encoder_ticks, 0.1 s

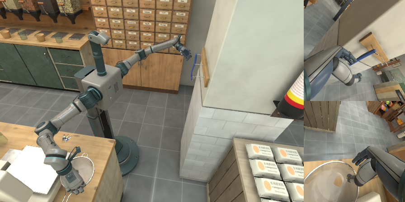R joints 117 114 88 96 -60 -114 44, 328 -609 1019, -24 16 -96, 88 -39 -29, 40, tips 15 20 122, 21 75 123, 4 75 123, -13 75 119, -28 77 107. L joints 128 89 73 64 -2 -87 57, 521 503 1236, 22 -97 -8, -95 -23 23, 41, tips 15 -19 122, 21 -75 123, 4 -75 123, -13 -76 120, -27 -78 107. Torso joints 789. Camera 784 -766 1897, -29 67 -68, 91 42 2
3380,3342,3048,3144,1361,753,2547,40,15,20,122,21,75,123,4,75,123,-13,75,119,-28,77,107,3500,3058,2879,2772,2021,1061,2699,41,15,-19,122,21,-75,123,4,-75,123,-13,-76,120,-27,-78,107,789

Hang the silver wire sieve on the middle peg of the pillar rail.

3380,3346,3040,3151,1351,765,2544,40,15,20,122,21,75,123,4,75,123,-13,75,119,-28,77,107,3499,3056,2878,2770,2023,1059,2699,41,15,-20,122,21,-76,123,4,-75,123,-13,-76,120,-27,-78,107,789
